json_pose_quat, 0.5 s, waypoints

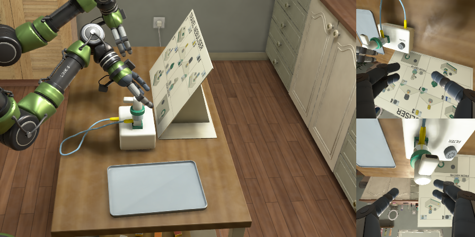R 617 -185 193, 59 -30 -75, 39 92 -6, 70, tips 0 -44 146, 12 45 147, -12 42 146. L 680 27 235, 17 -41 -90, 46 84 -29, 61, tips 0 39 137, 12 -38 139, -12 -38 139. Base. Camera -55 -1148 980, 52 62 -59, 79 -61 6
{"right": {"position": [0.617, -0.185, 0.193], "rotation": [0.337, 0.173, 0.920, -0.098], "gripper": 0.070, "thumb": [0.000, -0.044, 0.146], "index": [0.012, 0.045, 0.147], "middle": [-0.012, 0.042, 0.146]}, "left": {"position": [0.680, 0.027, 0.235], "rotation": [0.132, 0.217, 0.949, -0.184], "gripper": 0.061, "thumb": [0.000, 0.039, 0.137], "index": [0.012, -0.038, 0.139], "middle": [-0.012, -0.038, 0.139]}, "base": [0.000, 0.000, 0.000]}

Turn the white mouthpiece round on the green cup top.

{"right": {"position": [0.600, -0.253, 0.267], "rotation": [0.183, -0.125, 0.963, -0.156], "index": [0.012, 0.044, 0.147], "middle": [-0.012, 0.043, 0.146]}, "left": {"gripper": 0.060}}
